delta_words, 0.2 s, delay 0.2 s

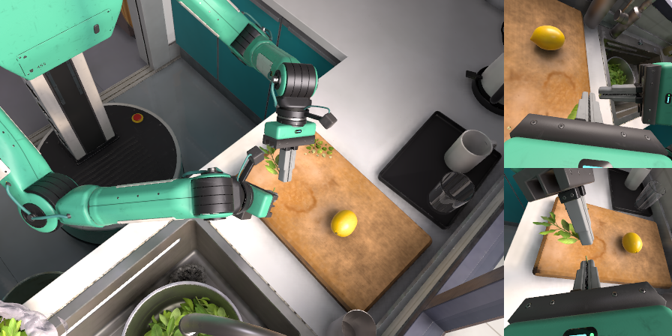R 99 828 382, 57 74 36, 77 -34 -54, 2. L 132 812 426, -3 73 -68, -83 -40 -40, 1. Camera 935, 6 88 48, 100 -7 0

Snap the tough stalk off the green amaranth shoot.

R right 27 down 19 away 5 tipaway 1 cw 7 tipleft 13 close 2 L right 45 down 30 away 3 tipaway 4 cw 1 tipright 13 close 1
